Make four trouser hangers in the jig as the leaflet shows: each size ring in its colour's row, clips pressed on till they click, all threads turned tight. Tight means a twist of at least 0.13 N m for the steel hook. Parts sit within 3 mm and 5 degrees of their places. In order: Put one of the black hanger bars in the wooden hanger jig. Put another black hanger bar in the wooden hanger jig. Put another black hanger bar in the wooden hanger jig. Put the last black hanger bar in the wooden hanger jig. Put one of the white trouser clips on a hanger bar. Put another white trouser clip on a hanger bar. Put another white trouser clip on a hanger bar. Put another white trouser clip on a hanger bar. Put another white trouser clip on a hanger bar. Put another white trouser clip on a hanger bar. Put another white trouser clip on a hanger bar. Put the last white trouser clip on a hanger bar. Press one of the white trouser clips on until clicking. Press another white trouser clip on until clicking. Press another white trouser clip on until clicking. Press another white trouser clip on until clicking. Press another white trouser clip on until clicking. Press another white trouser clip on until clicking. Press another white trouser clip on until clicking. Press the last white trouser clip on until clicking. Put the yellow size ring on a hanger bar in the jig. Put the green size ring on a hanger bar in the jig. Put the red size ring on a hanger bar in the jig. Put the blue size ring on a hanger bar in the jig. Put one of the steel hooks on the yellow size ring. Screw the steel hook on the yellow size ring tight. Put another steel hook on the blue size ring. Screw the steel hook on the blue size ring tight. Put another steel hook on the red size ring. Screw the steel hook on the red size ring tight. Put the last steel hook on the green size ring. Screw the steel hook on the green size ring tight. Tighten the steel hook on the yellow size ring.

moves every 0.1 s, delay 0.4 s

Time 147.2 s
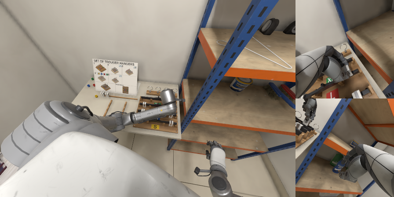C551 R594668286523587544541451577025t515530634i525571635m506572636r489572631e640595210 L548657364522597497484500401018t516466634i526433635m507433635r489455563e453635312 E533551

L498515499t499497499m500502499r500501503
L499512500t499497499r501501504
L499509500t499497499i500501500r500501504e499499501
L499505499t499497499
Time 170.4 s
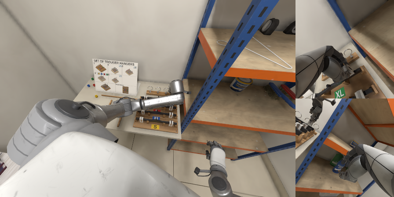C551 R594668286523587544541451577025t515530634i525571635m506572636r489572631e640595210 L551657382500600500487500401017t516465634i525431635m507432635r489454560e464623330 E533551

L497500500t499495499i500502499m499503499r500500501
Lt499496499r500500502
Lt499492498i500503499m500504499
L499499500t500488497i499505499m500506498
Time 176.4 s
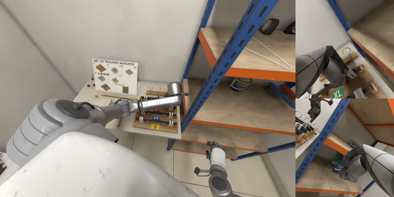C551 R594668286523587544541451577025t515530634i525571635m506572636r489572631e640595210 L550660381502600500484501401000t522452589i519449634m507453584r490457573e461624328 E533551

L446493507504520498500e428478502
L446497507504521498500e430474498
L447501507504521498500e433470495
L447505507504520498500e439466493
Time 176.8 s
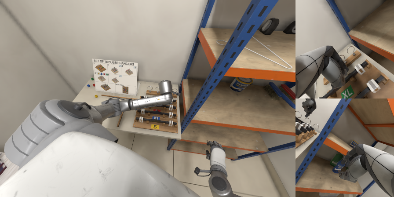C551 R594668286523587544541451577025t515530634i525571635m506572636r489572631e639595210 L538656383504600504467505406000t522453588i519450634m507453580r490457571e444623329 E533551

L449509507504519498500e446464493
L455510506503517498500
L465510505502514498500
L477506503502509498500
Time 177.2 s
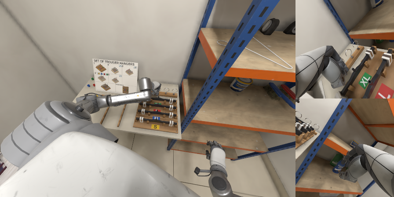C551 R594668286523587544541451577025t515530634i525571635m506572636r489572631e640595210 L517654386509599509441512420000t522453587i519450634m507453580r490457571e415612329 E533551

L489503501
hold
hold
hold
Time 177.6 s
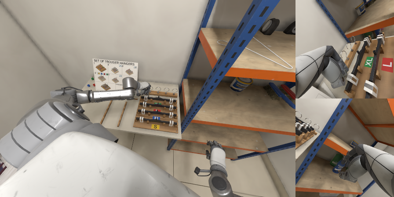C551 R594667286523587544541451577025t515530634i525571635m506572636r489572631e640595210 L498658389514598511423517438000t522453587i519450634m507453580r490457571e396598326 E533551

hold
hold
L501499498
hold
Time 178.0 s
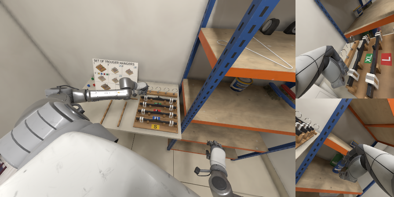C551 R594667286523587544541451577025t515530634i525571635m506572636r489572631e640595210 L495659390515598511422519441000t522453587i519450634m507453580r490457571e394596326 E533551

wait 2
L501507498500501501500
L501514498
L501516498
L500515498
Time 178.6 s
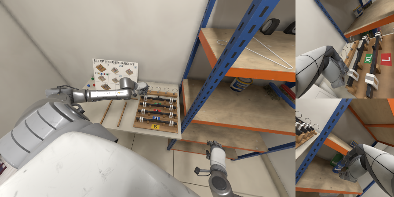C551 R594667286523587544541451577025t515530634i525571635m506572636r489572631e640595210 L496659389515598511422519441000t522453587i519450634m507453580r490457571e394596326 E533551

L499514498
L498518498i500498501
L498519498
hold
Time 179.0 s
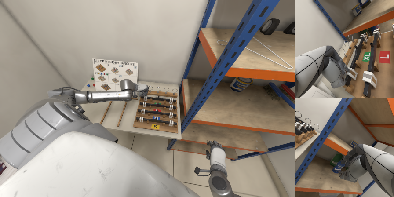C551 R594667286523587544541451577025t515530634i525571635m506572636r489572631e640595210 L496664389514598511421518442000t522453587i519450634m507453580r490457571e395598325 E533551

Li499496501
Li499495502
Li499494502
Li499496502
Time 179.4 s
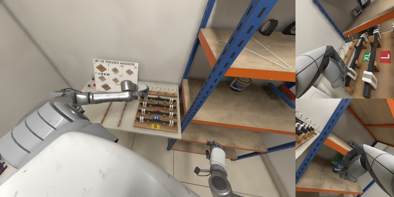C551 R594668287523587544541450577025t515530634i525571635m506572636r489572631e640595212 L497665391516598512421520442000t522453587i519451634m507453580r490457571e397600326 E533551

L497517496i499495502
L497510497i499493502
L498501498i499493502
L498496496i499493502
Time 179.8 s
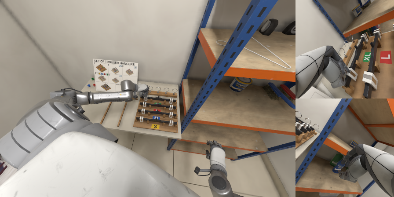C551 R594668287523587544541451577025t515530634i525571635m506572636r489572631e640595212 L497664391516598512421520442000t522452587i519452633m507453580r490457571e396600326 E533551

L498492493i499493502
L498491488i499495501
L497493486i500501500
L498495486500500500500
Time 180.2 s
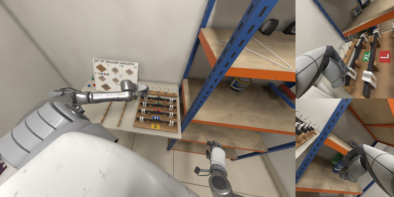C551 R594668287523587544541451577025t515530634i525571635m506572636r489572631e640595211 L496664390515598511421518442000t522452587i519450634m507453580r490457571e396599326 E533551

L498497485
L497498480
L496498475
L496497475
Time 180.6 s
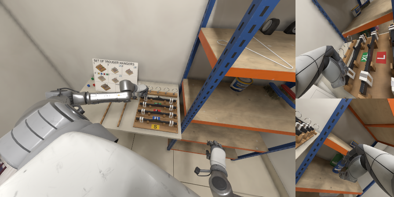C551 R594667286523587544541451577025t515530634i525571635m506572636r489572631e640595210 L495662385514598511421518441000t522452587i518448635m507453580r490457571e393598323 E533551

L497499478
L498505486
L500510495
L501513499
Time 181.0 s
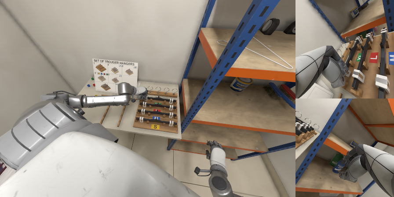C551 R594667286523587544541451577025t515530634i525571635m506572636r489572631e640595210 L494661377514598511421518441000t522452587i518448635m507453580r490457571e390599318 E533551

L501514499
L499515499
L498518498
L498519498
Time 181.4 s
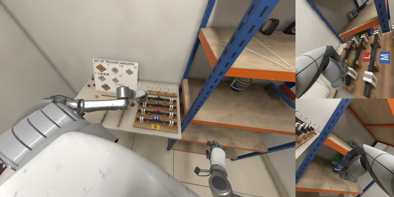C551 R594667286523587544541451577025t515530634i525571635m506572636r489572631e640595210 L493663372514598511421518441000t522452587i518448635m507453580r490457571e388601314 E533551

hold
Li499497501
Li499496501
L497519497i499495502
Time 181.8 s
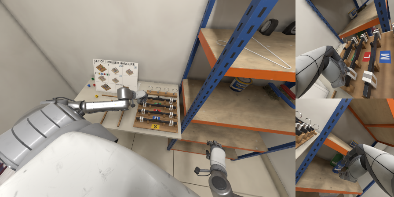C551 R594668287523587544541451577025t515530634i525571635m506572636r489572631e640595212 L494665373515598512421520442000t522452587i519450634m507453580r490457571e390604315 E533551

hold
L497517497i499494502
L497510498i499494502
L497502498i499494502
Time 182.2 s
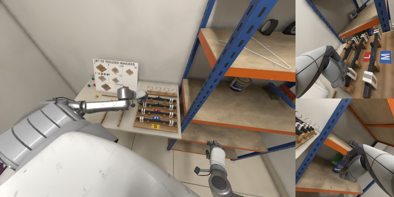C551 R594668287523587544541451577025t515530634i525571635m506572636r489572631e640595212 L494664374516598512421520442000t522452587i519451633m507453580r490457571e390604315 E533551

L497496496
L498493493
L498492489i500501500
L498493486i500503499
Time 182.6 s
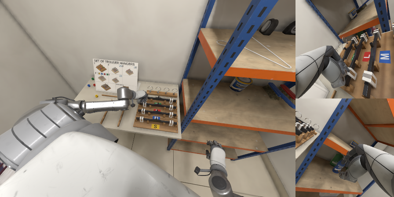C551 R594668287523587544541451577025t515530634i525571635m506572636r489572631e640595211 L494664373515598511421519442000t522452587i519449634m507453580r490457571e389603315 E533551

L497496486
L498497485
L497498480i500501500
L497498475
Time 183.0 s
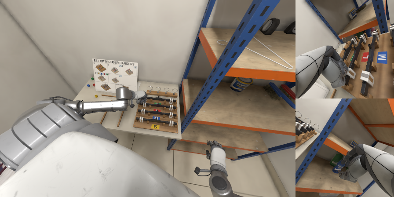C551 R594667286523587544541451577025t515530634i525571635m506572636r489572631e640595210 L493662369514598511421518441000t522452587i518446635m507453580r490457571e387602313 E533551

L496498475
L496498479
L498504487
L500511494
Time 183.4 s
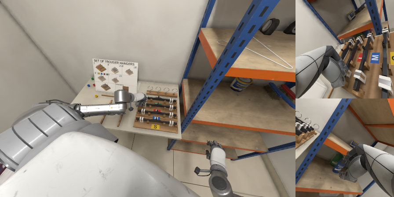C551 R594667286523587544541451577025t515530634i525571635m506572636r489572631e640595210 L492661362514598511421518441000t522452587i518448635m507453580r490457571e385602308 E533551

L501514499
L500514500
L499514499
L498518498e504506498
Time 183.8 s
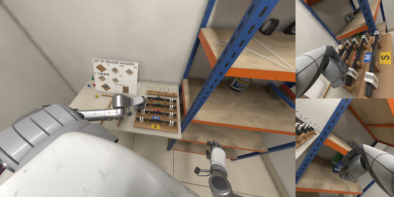C551 R594667287523587544541451577025t515530634i525571635m506572636r489572631e640595211 L491662355514598511421518441000t522452587i519449634m507453580r490457571e383604303 E533551

L498518498
L498518498
hold
hold
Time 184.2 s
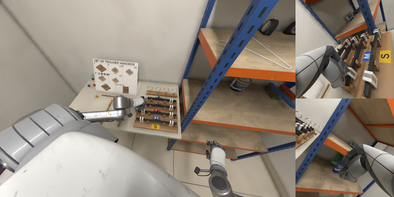C551 R594668287523587544541451577025t515530634i525571635m506572636r489572631e640595211 L491665356515598512421519442000t522453587i519452633m507453580r490457571e384607302 E533551

hold
L498509498i499496501
L498501498i499495502
L499496496i499495502
L499492493
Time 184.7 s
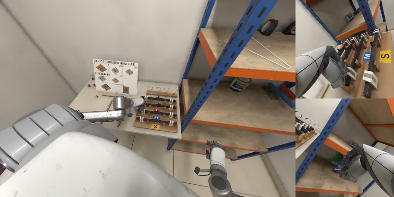C551 R594668287523587544541451577025t515530634i525571635m506572636r489572631e640595212 L492665356516598512421520442000t522453587i519452633m507453580r490457571e384606303 E533551

L498491489
L497494486i500501500
L498496485i500502499
L498497485
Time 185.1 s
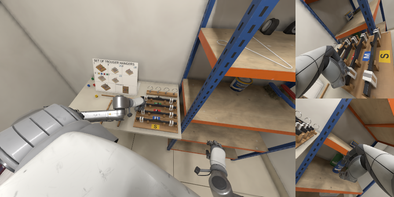C551 R594668287523587544541451577025t515530634i525571635m506572636r489572631e640595210 L491664354514598511421518441000t522453587i519449634m507453580r490457571e383605302 E533551

L498498480
L497498476
L496498474i500498501
L497498478
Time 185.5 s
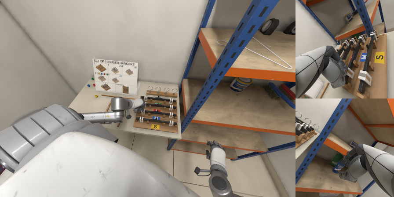C551 R594667287523587544541451577025t515530634i525571635m506572636r489572631e640595210 L490661350514598511421518441000t522452587i518448635m507453580r490457571e381605299 E533551

L499504487
L500511495
L500514499
L500514499
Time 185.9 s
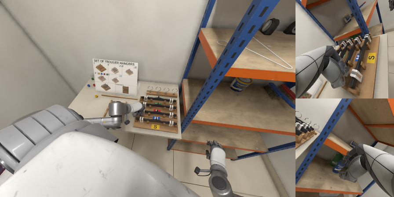C551 R594668286523587544541451577025t515530634i525571635m506572636r489572631e640595210 L489661340514598511421518441000t522453587i519450634m507453580r490457571e379606292 E533551

L499514499
L498518498
L497519498i499498501
Li499497501
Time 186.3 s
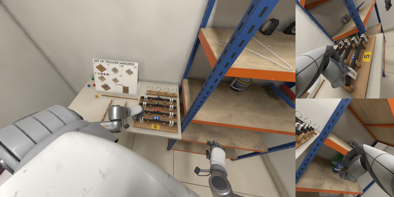C551 R594668287523587544541451577025t515530634i525571635m506572636r489572631e640595210 L489664337514598511421518441000t522452587i519449634m507453580r490457571e380608288 E533551

R500500501 Li499497501
Li499496501
hold
hold
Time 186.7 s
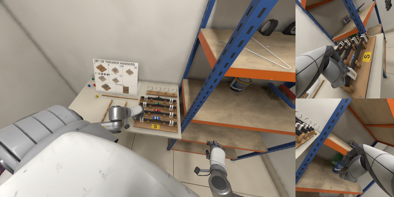C551 R594668287523587544541451577025t515530634i525571635m506572636r489572631e640595212 L490665339516598512421520442000t522452587i519450634m507453580r490457571e380609288 E533551

L498509499i499497501
L499500499
L502495499i499497501
L506491498i499495502
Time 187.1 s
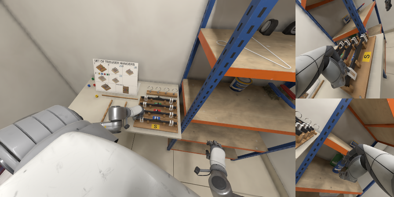C551 R594668287523587544541451577025t515530634i525571635m506572636r489572631e640595212 L489665339516598512421520442000t522453587i519451634m507453580r490457571e380609288 E533551

L510490497i500498501
L513492496
L515494497i500502499
L518495497e515511511
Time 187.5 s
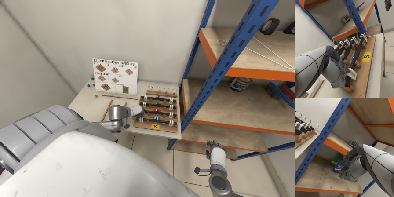C551 R594668287523587544541451577025t515530634i525571635m506572636r489572631e640595210 L490663337514598511421518441000t522452587i519449634m507453580r490457571e380608288 E533551

L528495495e524518514
L538493494
L545494493i500498501
L549496491
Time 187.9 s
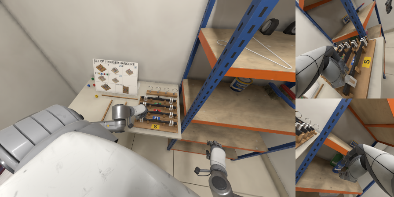C551 R594668287523587544541451577025t515530634i525571635m506572636r489572631e640595211 L495660337514598511421518441000t522452587i519450634m507453580r490457571e384612291 E533551

L550499491
L550501492
L548503492
L545504492e548517506
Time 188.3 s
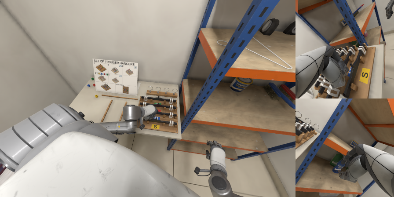C551 R594668286523587544541451577025t515530634i525571635m506572636r489572631e640595210 L512659334514598511421518441000t522453587i519450634m507453580r490457571e397622296 E533551

L536503493e538511505
L525503495
L512507497
L502511499
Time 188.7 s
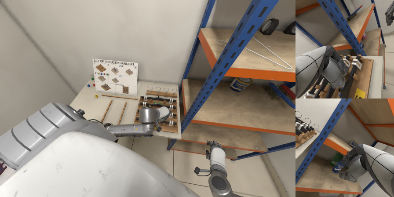C551 R594668286523587544541451577025t515530634i525571635m506572636r489572631e640595210 L533660331514598511421517441000t522452587i519449634m507453580r490457571e419634300 E533551

L498514500
L499514500
L498515499
L498519499i499499500
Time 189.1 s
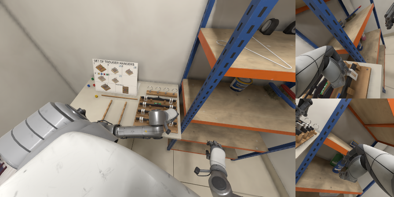C551 R594668286523587544541451577025t515530634i525571635m506572636r489572631e639595210 L543662329514598511421517441000t522452587i519449634m507453580r490457571e431638300 E533551

L498519500
hold
hold
L497509499
